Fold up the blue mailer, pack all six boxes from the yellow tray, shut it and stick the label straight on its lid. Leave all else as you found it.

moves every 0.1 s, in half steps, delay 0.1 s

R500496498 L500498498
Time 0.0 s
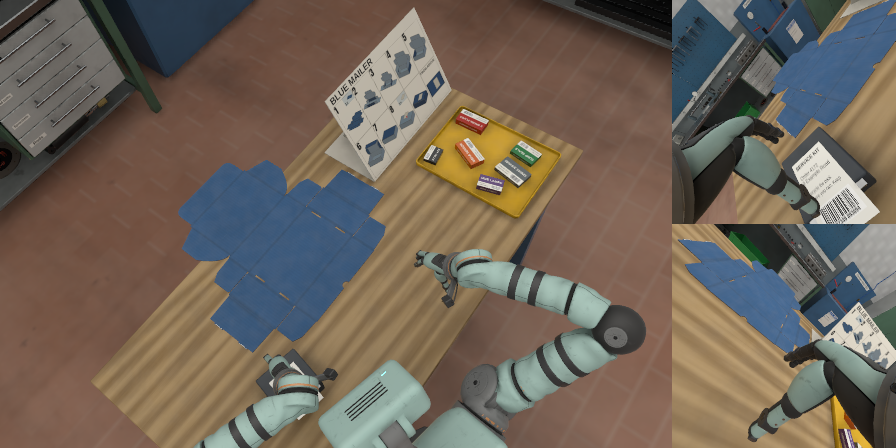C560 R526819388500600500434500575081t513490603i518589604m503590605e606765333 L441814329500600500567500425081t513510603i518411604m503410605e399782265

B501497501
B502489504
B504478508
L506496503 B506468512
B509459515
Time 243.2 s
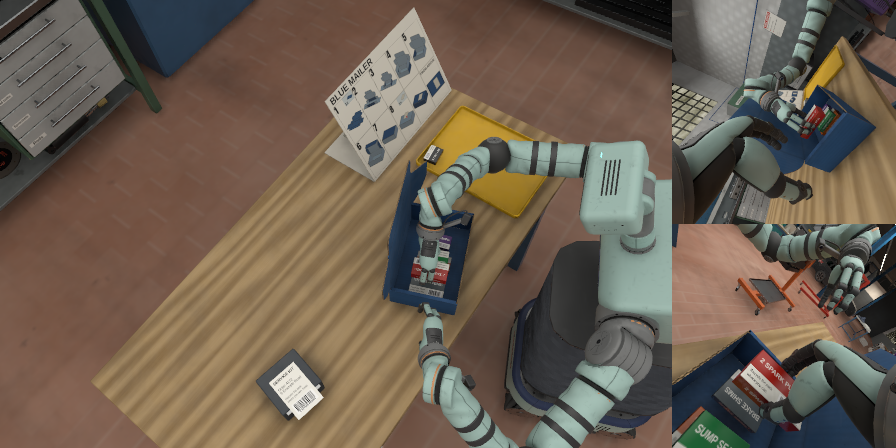C560 R525826394500600501474501403041t512508604i517561605m503562605e573810468 L518808352474588539486536408060t513497605i518424605m503424605e568822280

hold
hold
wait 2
R504496503
hold
hold
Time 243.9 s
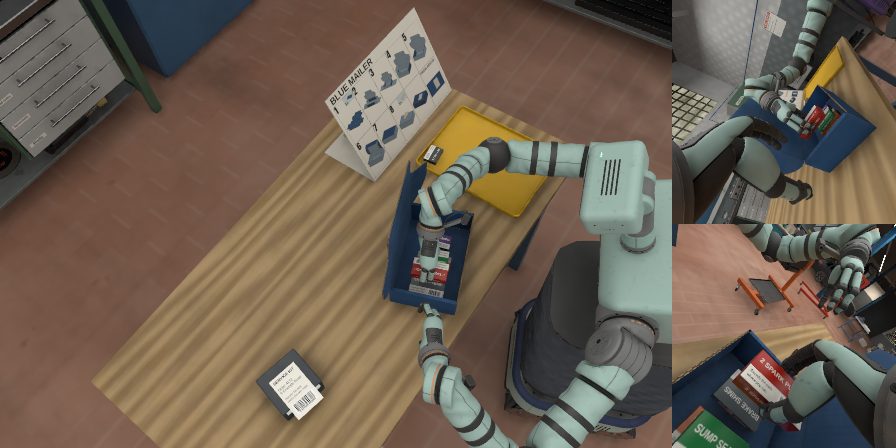C560 R525826394500600500474500403041t512508604i517561605m503562605e573810468 L518808352474588539486537408060t513497605i518424605m503424605e568822280

hold
R502524502
R502550500
R502556500
R504552501
R504540501
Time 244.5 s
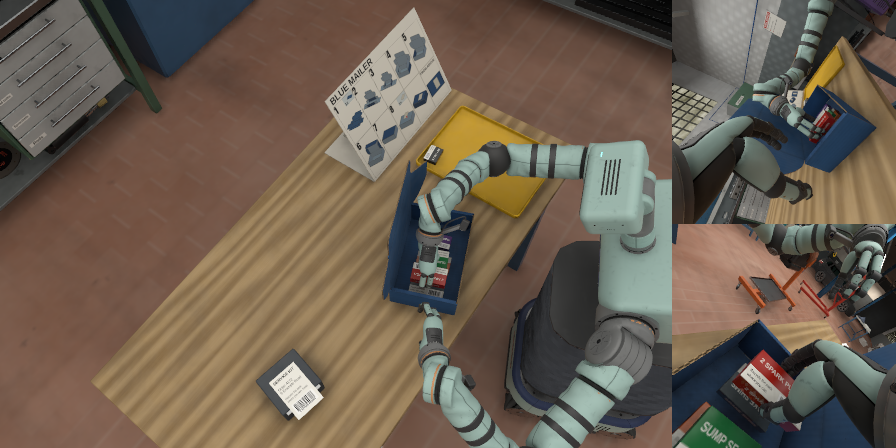C560 R525835394500600500474500404041t512508604i517561605m503562605e574816469 L518808353474588539486536408060t513497605i518424605m503424605e568822280

R504526501
R504516503
R502510502
R502506500
hold
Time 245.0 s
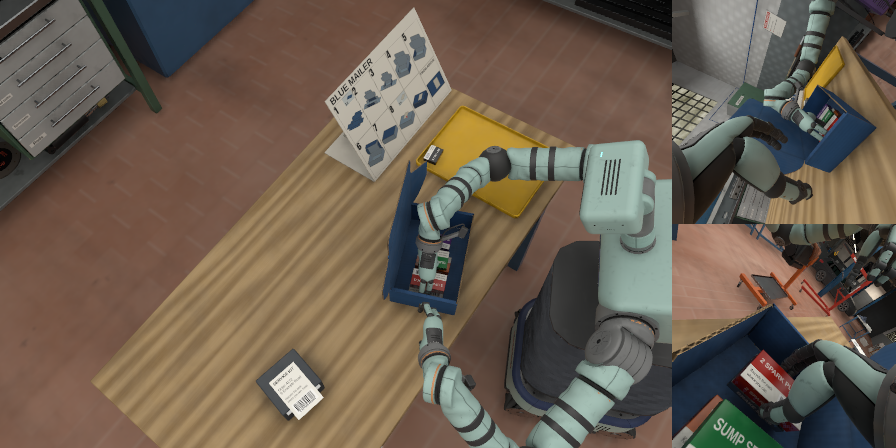C560 R525843394500600500474500403041t512508604i517561605m503562605e576821469 L518808353474588539486536408060t513497605i518424605m503424605e568822280

hold
hold
R503496505t501509500i500494499m500497499
R505496507t499500500i500499500m500499500
R505496509t500499500i500501500m500501500
R503492507t500499500i500502500m500502500
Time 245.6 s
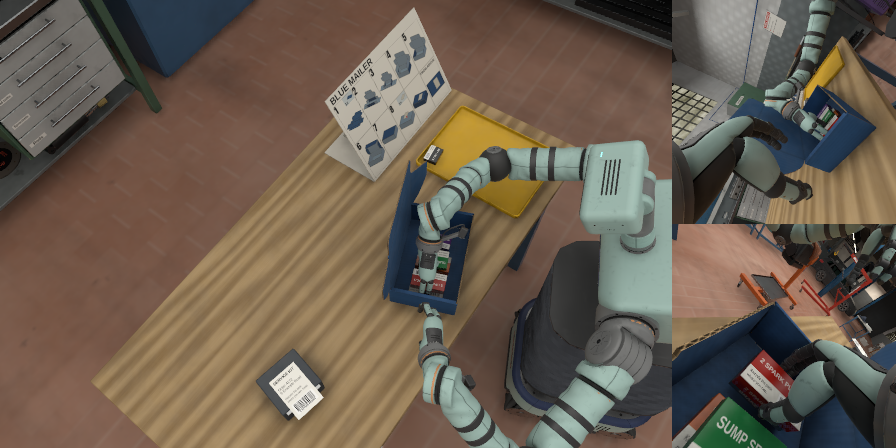C560 R525844395500600500474500404042t512507604i517561606m503562605e576822470 L518808353474588539486537408060t513497605i518424605m503424605e568822280

R504472503t500499500i500503500m500503500
R504446503t500498500i500503500m500503500
R506424513t500497500i500503500m500503500
R509416523t501500500i500506500m500505500
R512442530500502500500t500503500e502476516
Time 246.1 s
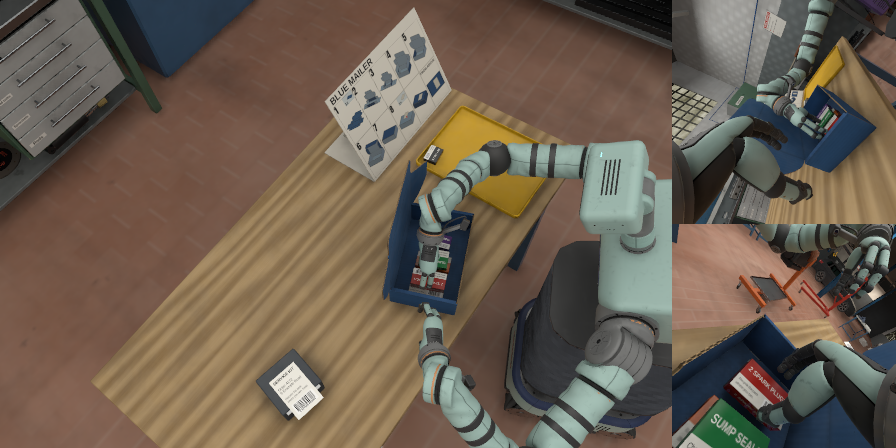C560 R526836396500600500474500403048t512505604i518565606m503565606e575815471 L518808353474588539486537408060t513497605i518424605m503424605e568822280

R514476532500506500500t500505500i500503500
R513492534500510500500
R515494535500514498500
R519494537500518498500
R519494539500522500500
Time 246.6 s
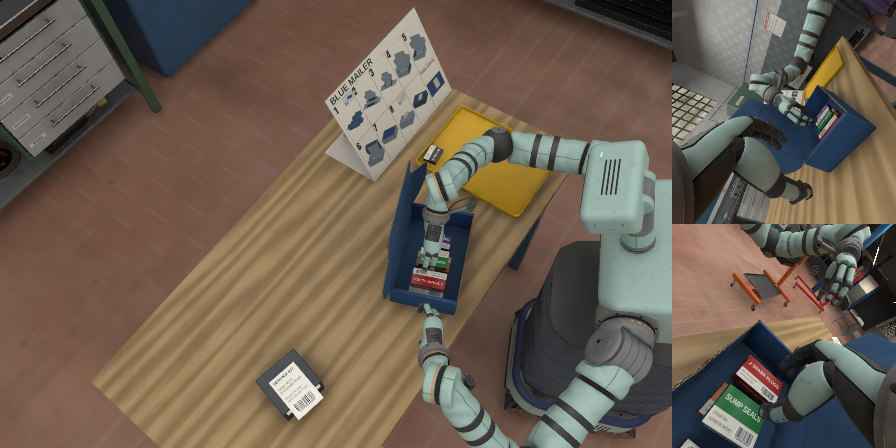C560 R529826405500600500466500406049t512508604i518570606m503570605e577812479 L518808353474588539486537408060t513497605i518424605m503424605e568822280

R519494539498526500500
R521494539500530500500
R522496542500532500500
R522496542500534500500
R520494541500536498500
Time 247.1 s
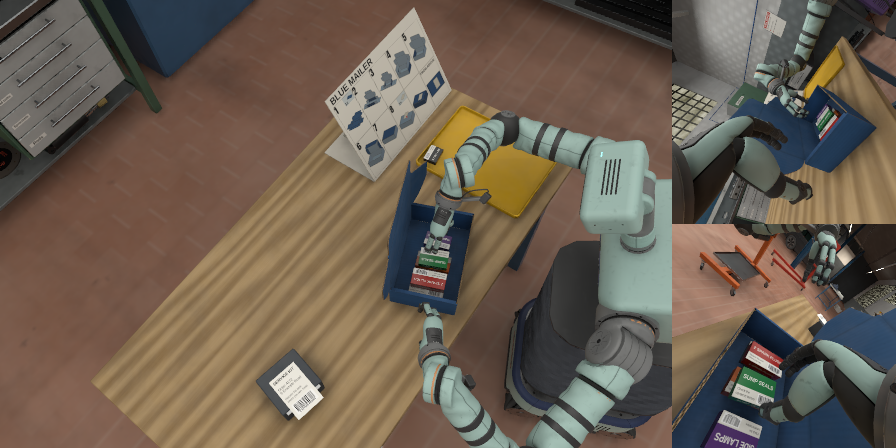C560 R534826416499600500443499418049t512508604i518570606m503570605e584811491 L518808353474588539486537408060t513497605i518424605m503424605e568822280

R520494541500536498500
R522496544500536500500
R522496544500536500500
R520496543500536498500
R520496545500534500500
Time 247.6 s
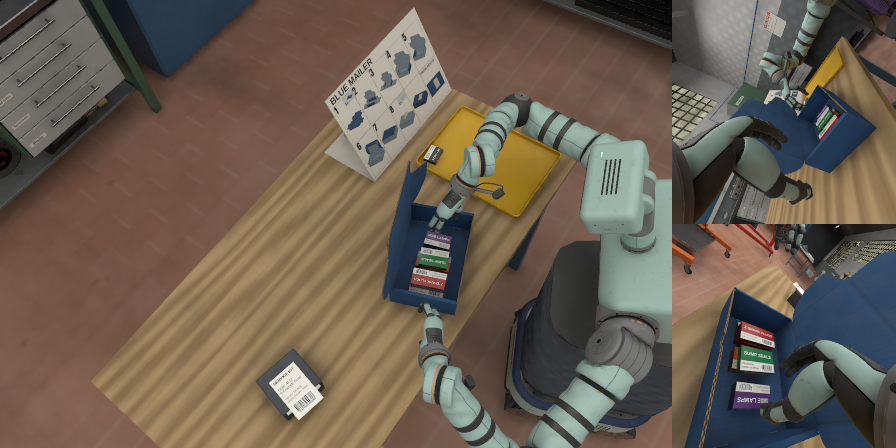C560 R539825428499600500418499443049t512508604i518570606m503570605e593806502 L518808353474588539486537408060t513497605i518424605m503424605e568823280

R520496545500532500500e529490524
R518496543500530498500
R516496543500528498500
R516496543500524500500
R514498542502520500500
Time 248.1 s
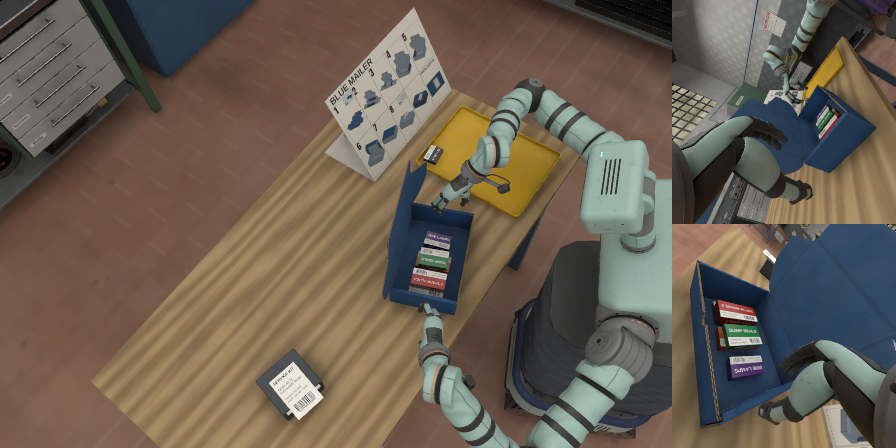C560 R544825440500600499404500471049t512508604i518570606m503570605e602801510 L518808353474588539486537408060t513497605i518424605m503424605e568823280

R512498542502516500500
R510496542500510500500
R508496542500506500500
R506498543500500500500
R504500543500494500500
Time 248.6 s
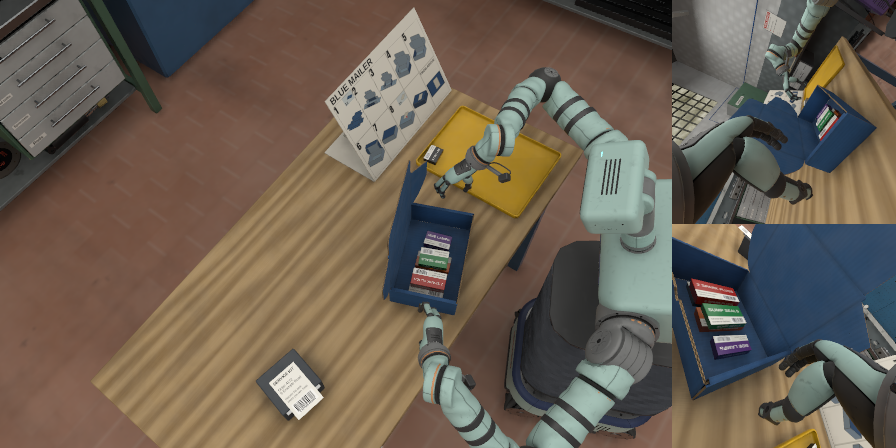C560 R546825452499600500401499483049t512508604i518570606m503570605e612798515 L518808353474588539486537408060t513497605i518424605m503424605e568823280

R501500547502490500500
R497500550502484500500
R495502550500478498500
R493504551500476500500
R492504555500472500500e519522507
